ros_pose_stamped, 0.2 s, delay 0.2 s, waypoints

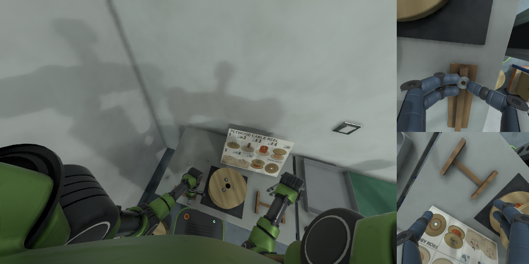R 352 -421 188, 0 0 -100, -56 83 0, 112, tips 0 -65 145, 12 64 147, -12 64 147. L 262 78 12, 0 0 -100, -99 17 0, 11, tips 0 14 129, 12 -14 131, -12 -13 131. Base. Camera 102 10 1033, 55 9 -83, 15 -99 0
right_pose: {position: {x: 0.3520, y: -0.4213, z: 0.1879}, orientation: {x: 0.292, y: -0.956, z: -0.002, w: 0.001}}
right_gripper: {position: 0.1117}
right_thumb: {thumb_x: 0.0000, thumb_y: -0.0650, thumb_z: 0.1455}
right_index: {index_x: 0.0115, index_y: 0.0638, index_z: 0.1468}
right_middle: {middle_x: -0.0115, middle_y: 0.0638, middle_z: 0.1469}
left_pose: {position: {x: 0.2619, y: 0.0778, z: 0.0117}, orientation: {x: 0.643, y: -0.766, z: -0.001, w: 0.002}}
left_gripper: {position: 0.0108}
left_thumb: {thumb_x: 0.0000, thumb_y: 0.0144, thumb_z: 0.1293}
left_index: {index_x: 0.0115, index_y: -0.0138, index_z: 0.1306}
left_middle: {middle_x: -0.0115, middle_y: -0.0131, middle_z: 0.1308}
base: {forward: 0.0000, left: 0.0000, turn_left: 0.000}

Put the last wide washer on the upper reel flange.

right_pose: {position: {x: 0.3517, y: -0.4210, z: 0.1883}, orientation: {x: 0.295, y: -0.955, z: -0.001, w: 0.002}}
right_gripper: {position: 0.1122}
right_thumb: {thumb_x: 0.0000, thumb_y: -0.0648, thumb_z: 0.1459}
right_index: {index_x: 0.0115, index_y: 0.0639, index_z: 0.1467}
right_middle: {middle_x: -0.0115, middle_y: 0.0639, middle_z: 0.1469}
left_pose: {position: {x: 0.2629, y: 0.0749, z: 0.0682}, orientation: {x: 0.644, y: -0.765, z: 0.002, w: -0.002}}
left_gripper: {position: 0.0000}
left_thumb: {thumb_x: 0.0000, thumb_y: 0.0113, thumb_z: 0.1271}
left_index: {index_x: 0.0115, index_y: -0.0113, index_z: 0.1292}
left_middle: {middle_x: -0.0115, middle_y: -0.0100, middle_z: 0.1293}
base: {forward: 0.0004, left: 0.0002, turn_left: 0.000}
